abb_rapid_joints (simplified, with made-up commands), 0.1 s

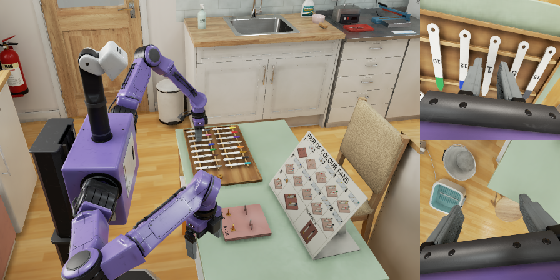R joints 152 78 48 125 -27 -123 129, 383 -317 1052, 0 0 -100, 68 74 0, 94. L joints 160 47 -32 104 -29 -45 4, 365 547 841, -1 0 -100, -15 99 0, 28. Torso joints 715. Base. Camera 372 -1055 1910, 3 83 -56, 100 -3 1
T_ROB_R: MoveAbsJ [152.0,77.6,48.1,124.5,-27.0,-123.3,129.4], v10, fine, tool0;
T_ROB_R: g_MoveTo 94.0;
T_ROB_L: MoveAbsJ [160.4,46.7,-31.9,104.4,-29.2,-44.8,4.0], v10, fine, tool0;
T_ROB_L: g_MoveTo 27.8;
Set_torso [715.5];
Set_base [0.0,0.0,0.0];

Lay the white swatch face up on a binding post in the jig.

T_ROB_R: MoveAbsJ [152.1,77.8,48.1,124.6,-27.0,-123.4,129.5], v10, fine, tool0;
T_ROB_L: MoveAbsJ [157.6,46.4,-31.5,104.1,-28.2,-42.2,2.2], v150, fine, tool0;
